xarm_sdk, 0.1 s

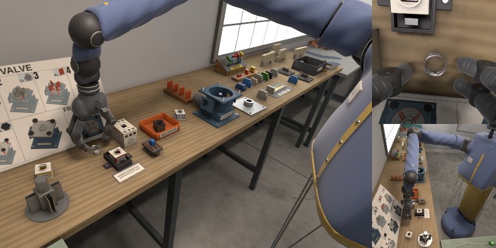R 837 34 903, 1 0 -100, 42 91 1, 54, tips 0 -39 176, 15 38 178, -15 37 178. Base. Camera 364 575 1424, 24 -81 -54, -93 -34 10
arm.set_servo_cartesian([837.0, 34.2, 902.6, 179.7, 0.3, 155.3])
arm.set_gripper_position(299)
arm.move_thumb(0.0, -38.6, 176.5)
arm.move_index(15.2, 37.9, 178.0)
arm.move_middle(-15.2, 37.1, 178.2)
base.move(0.0, 0.0, 0.0)

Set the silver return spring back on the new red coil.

arm.set_servo_cartesian([837.3, 35.2, 880.1, 179.7, 0.3, 155.3])
arm.set_gripper_position(246)
arm.move_thumb(0.0, -34.4, 176.5)
arm.move_index(15.2, 33.4, 178.0)
arm.move_middle(-15.2, 32.7, 178.1)
base.move(-0.1, 0.0, 0.0)
